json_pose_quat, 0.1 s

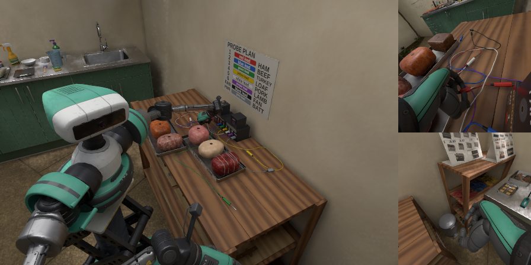R 539 -215 241, 18 56 -81, 94 -35 -3, 11, tips 17 28 106, 17 66 108, 6 44 74, -10 40 66, -21 39 60. L 286 758 36, 6 29 -95, 100 -9 3, 0, tips 17 -37 105, 19 -57 108, 6 -43 65, -10 -41 58, -21 -40 53. Base. Camera 540 -562 905, -18 80 -57, 98 21 0
{"right": {"position": [0.539, -0.215, 0.241], "rotation": [0.190, -0.783, -0.538, -0.248], "gripper": 0.011, "thumb": [0.017, 0.028, 0.106], "index": [0.017, 0.066, 0.108], "middle": [0.006, 0.044, 0.074], "ring": [-0.010, 0.040, 0.066], "little": [-0.021, 0.039, 0.060]}, "left": {"position": [0.286, 0.758, 0.036], "rotation": [0.090, -0.730, -0.667, -0.122], "gripper": 0.000, "thumb": [0.017, -0.037, 0.105], "index": [0.019, -0.057, 0.108], "middle": [0.006, -0.043, 0.065], "ring": [-0.010, -0.041, 0.058], "little": [-0.021, -0.040, 0.053]}, "base": [0.000, 0.000, 0.000]}

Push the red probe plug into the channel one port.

{"right": {"position": [0.540, -0.215, 0.241], "gripper": 0.012, "thumb": [0.017, 0.028, 0.107], "index": [0.018, 0.066, 0.108], "little": [-0.021, 0.039, 0.059]}, "left": {"position": [0.286, 0.759, 0.038], "rotation": [0.089, -0.730, -0.667, -0.122], "thumb": [0.021, -0.059, 0.090], "index": [0.024, -0.034, 0.090], "middle": [0.006, -0.044, 0.063], "ring": [-0.010, -0.041, 0.057], "little": [-0.021, -0.040, 0.052]}}
